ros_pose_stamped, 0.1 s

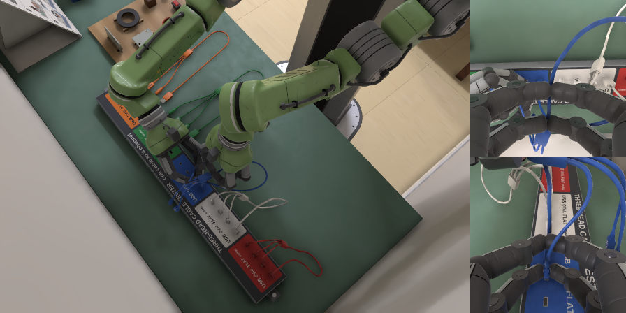R 613 -23 66, 17 84 -52, 98 -18 3, 0, tips 18 -7 141, 18 4 141, -18 7 147, -18 -10 146. L 584 27 139, 14 -4 -99, 28 96 0, 0, tips 18 8 131, 18 -5 131, -18 -7 132, -18 7 132. Base. Camera 829 185 980, -32 -17 -93, -61 79 6
right_pose: {position: {x: 0.6127, y: -0.0229, z: 0.0656}, orientation: {x: -0.665, y: -0.566, z: -0.384, w: 0.301}}
right_gripper: {position: 0.0000}
right_thumb: {thumb_x: 0.0184, thumb_y: -0.0066, thumb_z: 0.1411}
right_index: {index_x: 0.0184, index_y: 0.0038, index_z: 0.1415}
right_middle: {middle_x: -0.0184, middle_y: 0.0066, middle_z: 0.1467}
right_ring: {ring_x: -0.0184, ring_y: -0.0099, ring_z: 0.1463}
left_pose: {position: {x: 0.5839, y: 0.0265, z: 0.1390}, orientation: {x: 0.143, y: 0.987, z: -0.011, w: 0.073}}
left_gripper: {position: 0.0000}
left_thumb: {thumb_x: 0.0181, thumb_y: 0.0085, thumb_z: 0.1312}
left_index: {index_x: 0.0184, index_y: -0.0047, index_z: 0.1315}
left_middle: {middle_x: -0.0184, middle_y: -0.0067, middle_z: 0.1318}
left_ring: {ring_x: -0.0184, ring_y: 0.0067, ring_z: 0.1320}
base: {forward: 0.0000, left: 0.0000, turn_left: 0.000}

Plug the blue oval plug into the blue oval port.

right_pose: {position: {x: 0.6122, y: -0.0234, z: 0.0642}, orientation: {x: -0.664, y: -0.566, z: -0.384, w: 0.302}}
right_thumb: {thumb_x: 0.0184, thumb_y: -0.0111, thumb_z: 0.1431}
right_index: {index_x: 0.0184, index_y: 0.0093, index_z: 0.1445}
right_middle: {middle_x: -0.0184, middle_y: -0.0019, middle_z: 0.1432}
right_ring: {ring_x: -0.0184, ring_y: -0.0014, ring_z: 0.1433}
left_pose: {position: {x: 0.5836, y: 0.0264, z: 0.1393}, orientation: {x: 0.143, y: 0.987, z: -0.011, w: 0.073}}
left_thumb: {thumb_x: 0.0182, thumb_y: 0.0012, thumb_z: 0.1261}
left_index: {index_x: 0.0184, index_y: 0.0062, index_z: 0.1244}
left_middle: {middle_x: -0.0184, middle_y: 0.0045, middle_z: 0.1244}
left_ring: {ring_x: -0.0184, ring_y: -0.0045, ring_z: 0.1245}
